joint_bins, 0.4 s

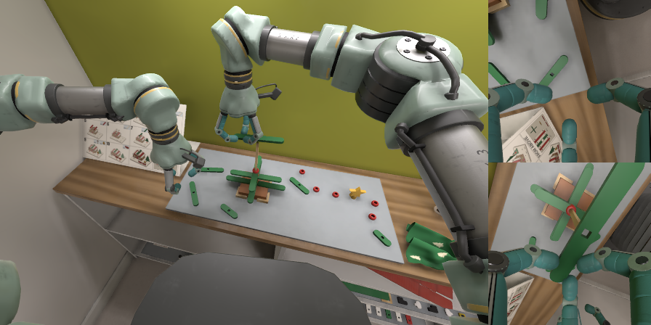R joints 106 -2 -96 67 -110 116 38, 517 59 222, -6 -5 -100, -99 15 5, 22, tips 0 -21 132, 14 9 130, -16 10 132. L joints 103 47 -103 119 -115 100 -137, 431 218 139, 0 0 -100, -100 -7 0, 43, tips 0 29 133, 25 -14 133, -25 -15 133. Torso joints 254. Base. Camera 106 10 566, 69 7 -72, 11 -99 0

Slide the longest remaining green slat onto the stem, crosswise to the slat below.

123 128 127 130 126 124 131 12 128 128 128 128 128 128 128 128 128 128 128 128 128 128 128 128 76 128 128 128 128 128 128 128 128 128 128 128 128 128
